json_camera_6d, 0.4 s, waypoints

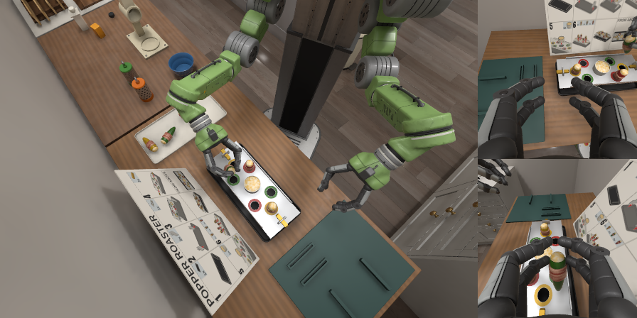R -22 34 674, 52 82 21, -80 56 -19, 6, tips 18 -14 144, 18 9 143, -18 20 146, -18 -20 146. L 249 98 604, -57 62 53, -53 -78 34, 41, tips 18 29 146, 18 -28 146, -18 -29 146, -18 29 147. Base. Camera 1674, -3 -37 -93
{"right": {"position": [-0.022, 0.034, 0.674], "rotation": [0.277, 0.068, -0.958, -0.805, 0.561, -0.193], "gripper": 0.006, "thumb": [0.018, -0.014, 0.144], "index": [0.018, 0.009, 0.143], "middle": [-0.018, 0.020, 0.146], "ring": [-0.018, -0.020, 0.146]}, "left": {"position": [0.249, 0.098, 0.604], "rotation": [-0.621, 0.090, -0.779, -0.533, -0.777, 0.335], "gripper": 0.041, "thumb": [0.018, 0.029, 0.146], "index": [0.018, -0.028, 0.146], "middle": [-0.018, -0.029, 0.146], "ring": [-0.018, 0.029, 0.147]}, "base": [0.000, 0.000, 0.000]}

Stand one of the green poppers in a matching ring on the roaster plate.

{"right": {"position": [-0.012, 0.044, 0.680], "rotation": [0.284, 0.035, -0.958, -0.784, 0.584, -0.211], "gripper": 0.006, "thumb": [0.018, -0.014, 0.144], "index": [0.018, 0.008, 0.142], "middle": [-0.018, 0.007, 0.142], "ring": [-0.018, -0.008, 0.142]}, "left": {"position": [0.249, 0.098, 0.604], "rotation": [-0.621, 0.090, -0.778, -0.533, -0.777, 0.336], "gripper": 0.041, "thumb": [0.018, 0.029, 0.146], "index": [0.018, -0.028, 0.146], "middle": [-0.018, -0.029, 0.147], "ring": [-0.018, 0.029, 0.147]}, "base": [0.000, 0.000, 0.000]}
